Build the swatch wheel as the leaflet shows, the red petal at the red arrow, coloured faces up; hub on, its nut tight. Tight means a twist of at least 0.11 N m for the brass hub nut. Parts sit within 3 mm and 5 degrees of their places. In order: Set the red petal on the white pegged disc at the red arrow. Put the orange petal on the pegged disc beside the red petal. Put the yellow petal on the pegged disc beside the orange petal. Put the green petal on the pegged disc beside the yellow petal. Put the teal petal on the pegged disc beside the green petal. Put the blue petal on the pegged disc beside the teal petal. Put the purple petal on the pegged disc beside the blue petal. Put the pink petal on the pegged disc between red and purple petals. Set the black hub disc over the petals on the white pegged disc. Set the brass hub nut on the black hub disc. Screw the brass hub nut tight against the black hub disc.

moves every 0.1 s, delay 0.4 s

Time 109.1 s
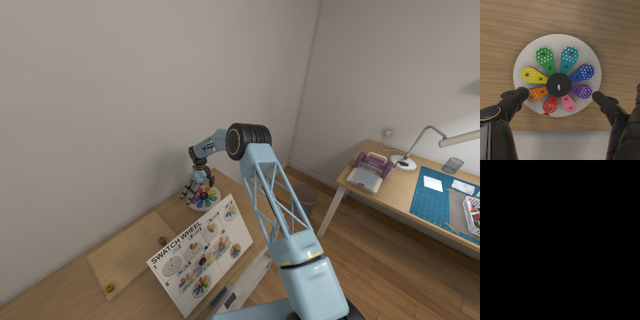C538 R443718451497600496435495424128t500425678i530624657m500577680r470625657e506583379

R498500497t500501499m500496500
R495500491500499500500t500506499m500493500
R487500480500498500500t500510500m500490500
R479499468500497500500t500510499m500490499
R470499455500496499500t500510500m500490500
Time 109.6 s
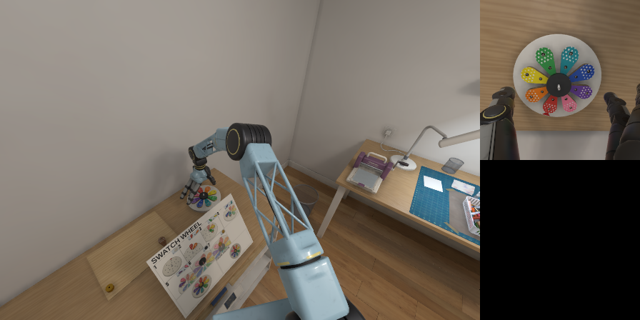C538 R443718451497600496435495424152t500408676i530624657m500591678r470625657e506583379

R465499447501495499500t500508500m500490500
R462500442500494500500t500507500m500489500
R462500441500494500500t500506500m500489500
R462499441500494500500t500506500m500489500
R461499441500494499500t500507499m500489500
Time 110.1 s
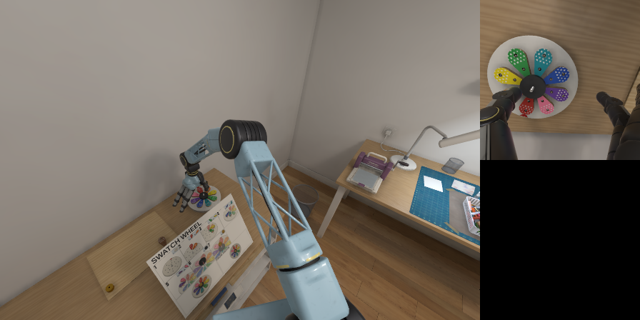C538 R432718433497600497439496421128t500422676i530624657m500574678r470625657e499576373

R462499441500495499500t500508499m500489500
R462500441500495500500t500508499m500488500
R462500441500494500500t500509500m500488500
R461499441500494500500t500509500m500488500
R461500441501494499500t500509500m500488500
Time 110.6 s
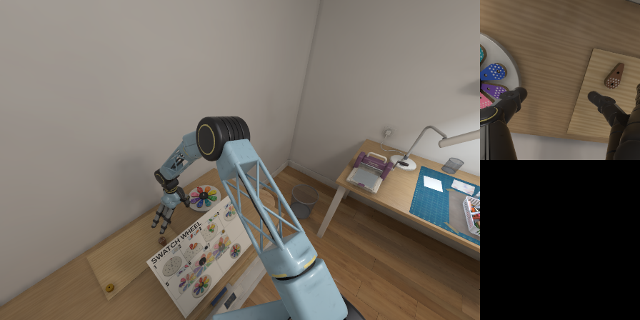C538 R412718403499600497448497415102t500432676i530624657m500557678r470625657e486569361

R461500442501495500500t500509500m500488500
R462500441500495500500t500509500m500488500e469498469
R463499442500494500500t500509500m500495500e470500469
R462499441500494500500t500511500m500495500
R461500441501495500500t500512500
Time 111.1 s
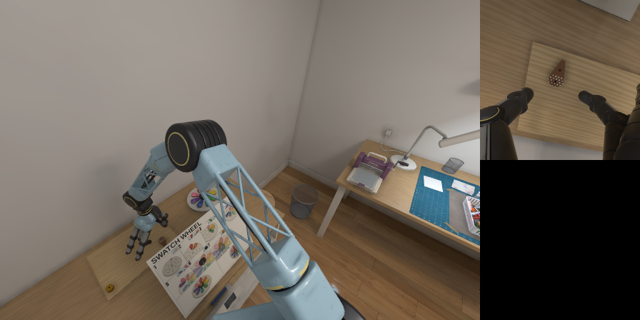C538 R395718376499600499455498410076t500442676i530624657m500542678r470625657e474566350

R462500443501495500500t500512500
R463500444500494500500t500512500
R468501450500495500500t500502500i500499501m500495499r500498501
R475504461500496500500t500501500i500501500m500500499r500499500
R483509473t500502500m500501500
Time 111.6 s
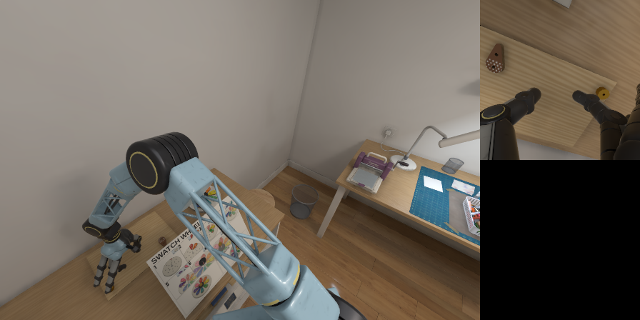C538 R373718344500600500465500406051t500458676i530624657m500532678r470625657e456567331

R491514486500499500500i500499500m500499500r500501499
R497514495t500507499i500497503m500492499r500499502
R499511499t500502500i500501499m500501500r500501500
R500506501t500501500
hold
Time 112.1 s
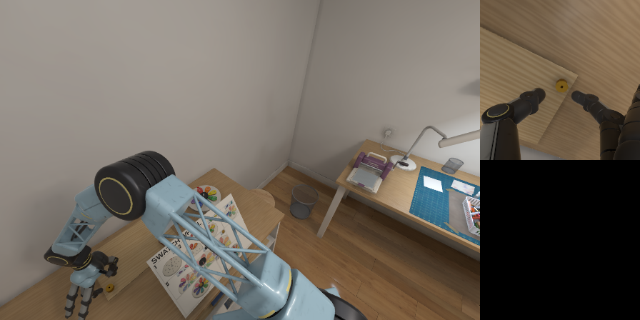C538 R362721326501600500470500405044t500464676i530624658m500531678r470624657e447573321

hold
Ri500503497
hold
R501501500i500503497
R500505500500499501500i500504496
R500511501
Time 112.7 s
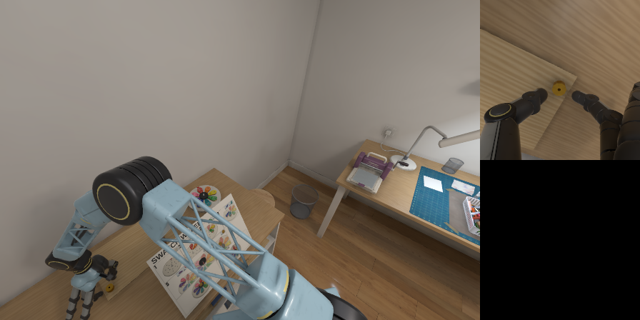C538 R362724326500600500470500404042t500466676i530622659m500531678r470625657e445575322

R500514501
R500514501
R500511500
R500507500
R500503500
hold
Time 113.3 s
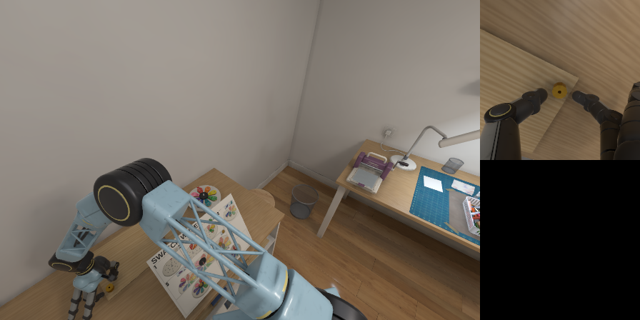C538 R362728326500600500471500404042t500466676i530622659m500531678r470625657e445577322

hold
Rt500503500i500503497m500497500
Rt500507500m500494500
Rt500510500m500491500
Rt500502500i500503497m500498500
Rt500506498i500501499m500493498r500498502
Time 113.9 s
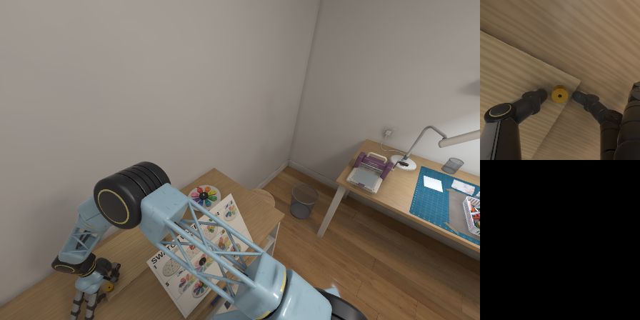C538 R361731326500600500471500404042t500466676i530622659m500531678r470625657e443580322

Rt500509497i500497502m500489496r500494505
Rt500512497i500494505m500485496r500490508
Rt500509498i500493505m500489497
R501499499t500509498i500495504m500489497r500492506
R501496499i500496503r500492505
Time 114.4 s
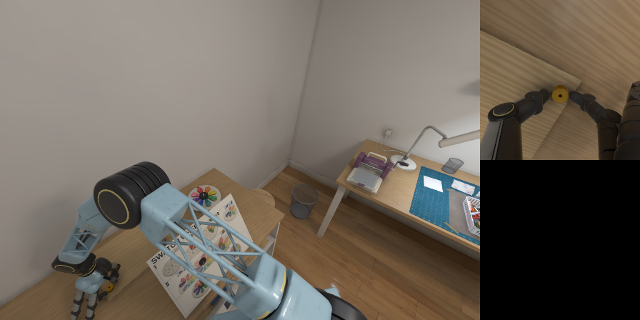C538 R361731326500600500471500404029t500472676i530620661m500524677r470624658e443579322

R501489500i500494504m500488496r500492505
R501480503i500497502r500492505
R506474509r500492505
R512472519i500498501r500492505
R520474531500499500500r500492504
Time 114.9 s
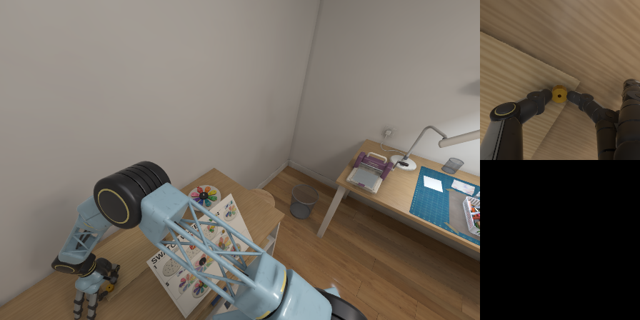C538 R362730326500600500471500404024t500475675i530611668m500522677r470610668e444579322

R528480542
R534487551500499499500i500497502
R537494555500499499500i500497502r500497501
R537497555
R538500555500499500500i500499500r500498501
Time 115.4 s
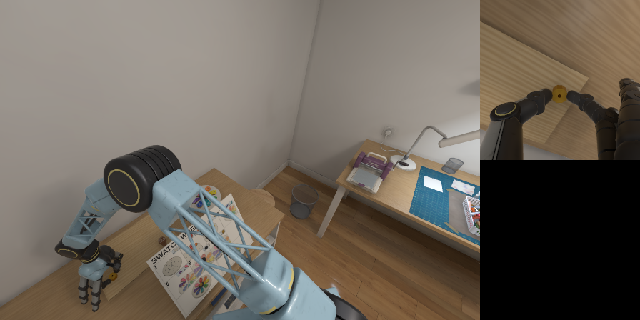C538 R367718335499600500472500404024t500475675i530606672m500522677r470599675e451570326

R537500556500498500500
R537500556
R537499556500499499500i500497501
R537499555500499500500
R537500555500499500500i500495502
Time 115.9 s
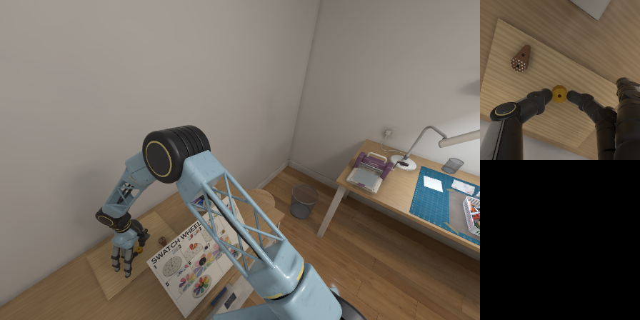C538 R386716363499600500474500403024t500475675i530602673m500522677r470595676e465565341

R537500556500499500500i500495502e527505523
R537500556501499500500
R537500556501499500500
R537499555500499500500
R537499556500499500500
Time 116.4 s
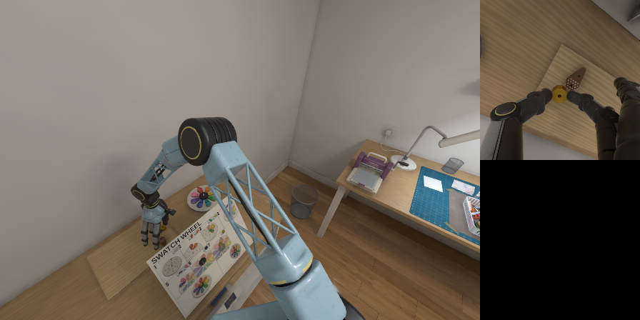C538 R404716391500600500476499403024t500475675i530598675m500522677r470595676e480566355

R537500556501498500500
R538500556
R537500555
R536500553500499500500
R531500547
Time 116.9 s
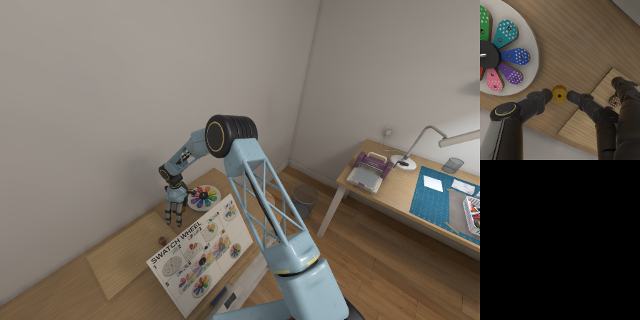C538 R425716422500600500479500402024t500475675i530596676m500522677r470595676e497572369

R525501537
R516503525501499500500
R509506513
R503507505
R501506501
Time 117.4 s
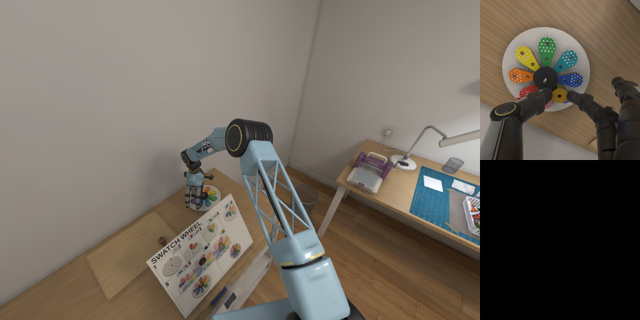C538 R441716447500600499481499402024t500475675i530596676m500522677r470595676e508581379

hold
R500501500
hold
hold
R500501499
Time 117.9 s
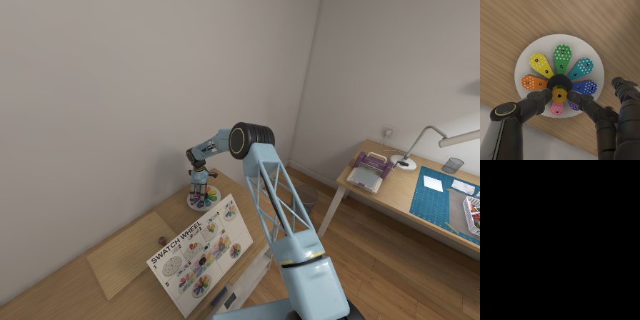C538 R444719451500600500482500402024t500475675i530596676m500522677r470595676e509584380

R499502499
R499503499
R500504500
R500505500
R500505500
R500505500
R500504500
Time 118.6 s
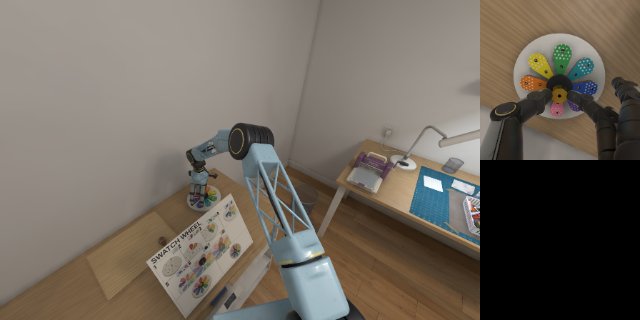C538 R443720451500600500481500402024t500475675i530596676m500522677r470595676e509585380

R500504500
R500503499
R500502499
hold
hold
